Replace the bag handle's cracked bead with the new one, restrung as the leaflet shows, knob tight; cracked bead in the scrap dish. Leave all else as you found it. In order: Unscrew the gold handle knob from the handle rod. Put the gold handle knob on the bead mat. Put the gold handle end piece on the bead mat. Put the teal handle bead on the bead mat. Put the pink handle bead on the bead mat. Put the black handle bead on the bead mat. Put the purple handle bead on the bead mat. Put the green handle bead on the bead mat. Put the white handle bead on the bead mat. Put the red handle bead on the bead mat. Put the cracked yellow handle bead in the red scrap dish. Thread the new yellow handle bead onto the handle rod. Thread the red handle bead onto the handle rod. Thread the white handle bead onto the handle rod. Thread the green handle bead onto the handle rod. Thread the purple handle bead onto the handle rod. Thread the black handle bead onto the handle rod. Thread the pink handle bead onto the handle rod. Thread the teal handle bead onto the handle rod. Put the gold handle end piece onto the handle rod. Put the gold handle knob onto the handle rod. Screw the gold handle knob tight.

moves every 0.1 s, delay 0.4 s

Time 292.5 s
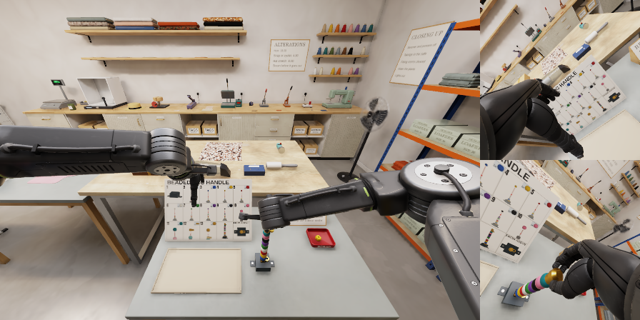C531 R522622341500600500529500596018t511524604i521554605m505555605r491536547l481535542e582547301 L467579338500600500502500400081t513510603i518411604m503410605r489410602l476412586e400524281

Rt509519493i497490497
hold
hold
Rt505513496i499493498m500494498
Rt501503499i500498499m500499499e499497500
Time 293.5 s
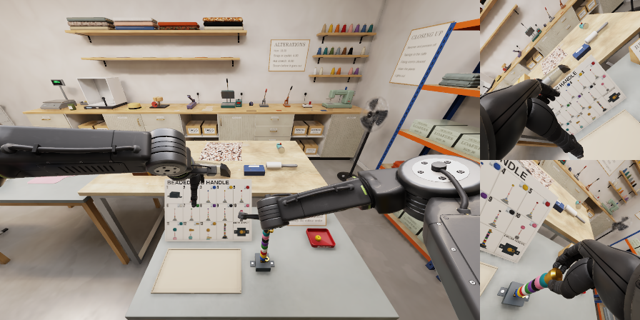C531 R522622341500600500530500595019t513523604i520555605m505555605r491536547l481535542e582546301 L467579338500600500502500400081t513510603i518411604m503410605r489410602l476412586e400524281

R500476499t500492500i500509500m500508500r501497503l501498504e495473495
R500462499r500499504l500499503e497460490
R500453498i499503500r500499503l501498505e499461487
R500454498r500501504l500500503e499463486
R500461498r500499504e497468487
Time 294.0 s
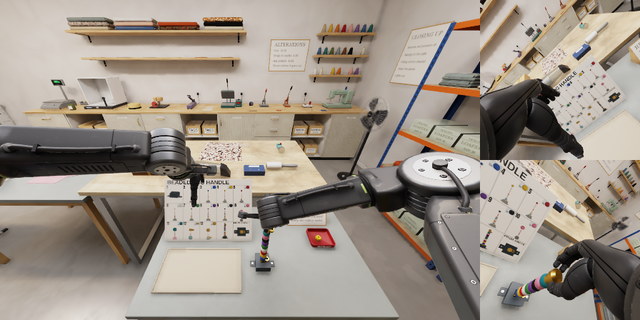C531 R522621341500600500531500595027t513519604i521559605m505559605r491536547l481535542e581544301 L467579338500600500502500400081t513510603i518411604m503410605r489410602l476412586e400524281

R500475499r500499504l500500501e496477491
Rr500500502l500500501
Rr500500501
hold
R501499499l501500501
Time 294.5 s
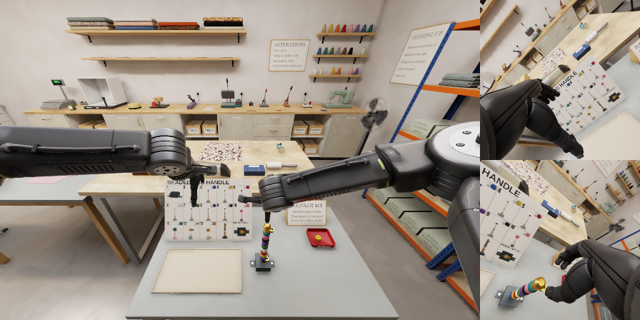C531 R522605341500600500531500595039t513513604i520565605m505565605r492534553l482534548e581529296 L467579338500600500502500400081t513510603i518411604m503410605r489410602l476412586e400524281

hold
hold
Rl500499500
hold
hold
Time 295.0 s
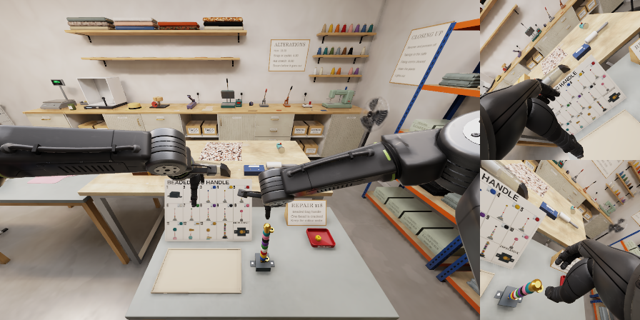C531 R522602341500600500531500595040t513513604i520565605m505565605r492534555l482534549e580526295 L467579338500600500502500400081t513510603i518411604m503410605r489410602l476412586e400524281

hold
hold
hold
hold
hold
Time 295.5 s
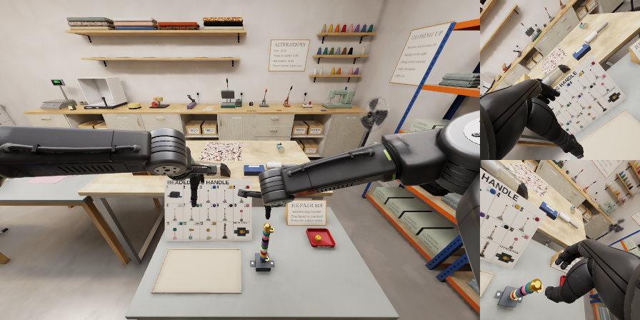C531 R522602341500600500531500595040t513513604i520565605m505565605r492534555l482533550e580526295 L467579338500600500502500400081t513510603i518411604m503410605r489410602l476412586e400524281

done
